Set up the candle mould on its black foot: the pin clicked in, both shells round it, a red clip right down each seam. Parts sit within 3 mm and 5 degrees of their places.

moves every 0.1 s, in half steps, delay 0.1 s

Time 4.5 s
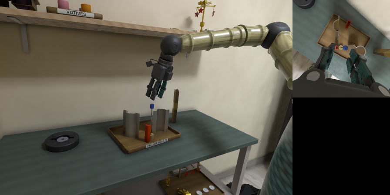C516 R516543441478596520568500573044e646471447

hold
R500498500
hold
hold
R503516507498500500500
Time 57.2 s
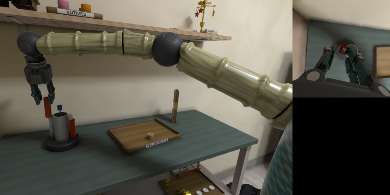C516 R397547422491595531597500526037e522492399

R497480495503520509500
R494488499497540516500
R489492502492562523463
R483496505491578529500
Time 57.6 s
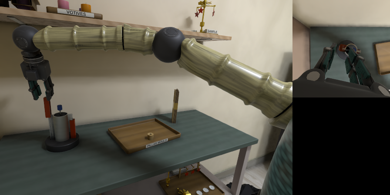C516 R396542421490593535600509503037e521489396

R481498507491588531500
R478498511491594533500
R479498515492594535500
R481500515493586533500
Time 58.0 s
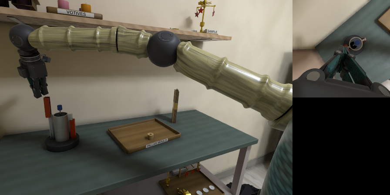C516 R392541423491594534575529440000e516495390

R485498516493574529500
R490498513494556521500
R492500509496540513500
R495500503499520508500
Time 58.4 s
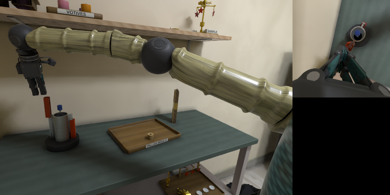C516 R389541426491594534530535411000e512500385

R498500500
hold
R502498500500500500500
hold
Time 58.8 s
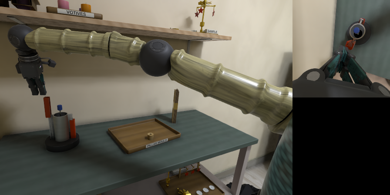C516 R389541426490593535524536410000e512500386

R500502498
R502510498
R504520501500502500500
R502532502
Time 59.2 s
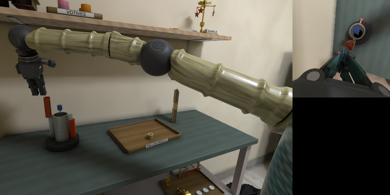C516 R389543426491593535524536410000e513499387

R498540502
R498560502
R498576502
R500582502
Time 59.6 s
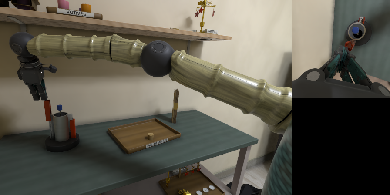C516 R389551427491593535523536410000e513502389

R500582500
R500580500
R498578502
R498570502
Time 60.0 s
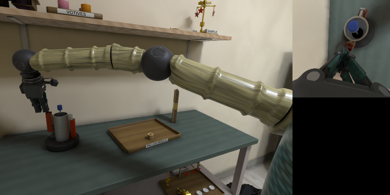C516 R389563427491593535523536410000e513505392

R498560502
R498550502
R500544500
R498548502
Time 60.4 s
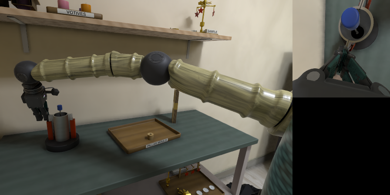C516 R389572427491593536523537410000e512509393

hold
hold
R498520500
R498494498
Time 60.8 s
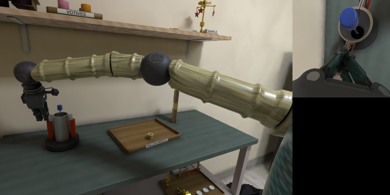C516 R389572427491593536523537410000e512509393

R499472492498496500500e505474495
R501450484498494500540
R507436471501486496540
R514438462501478492540
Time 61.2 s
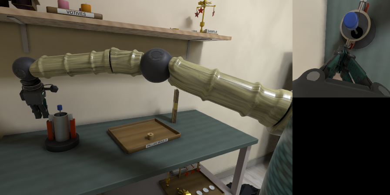C516 R389565424491593535527536410014e514502391

R524448455502472490540
R533456447502468488525
R536460443504464487500
R534462443504464487500
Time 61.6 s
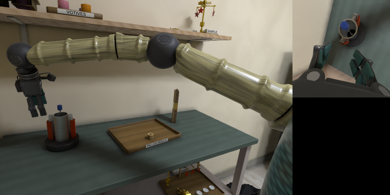C516 R394555415491593535546535418070e519492393

R533464445502466486500
R533466449502468486500
R525474459502474490500
R517482472499484492500
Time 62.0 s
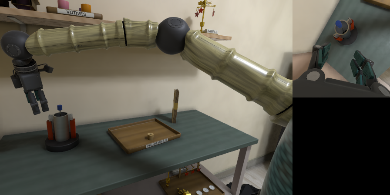C516 R402546402491593535570531436070e526479394

R508492487499492496500
hold
hold
hold
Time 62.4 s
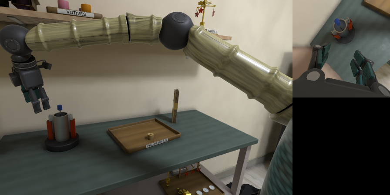C516 R403545399491593534575529440070e527478394

hold
hold
hold
hold
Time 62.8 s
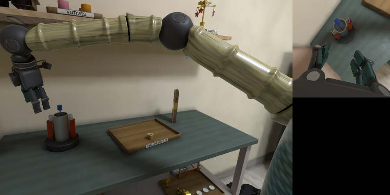C516 R403545399491594534575529440070e526478394

hold
hold
hold
hold
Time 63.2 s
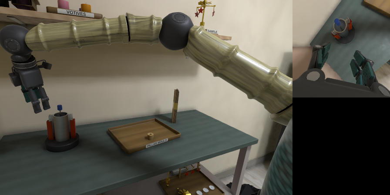C516 R403545399491594534575529440070e526478394

done
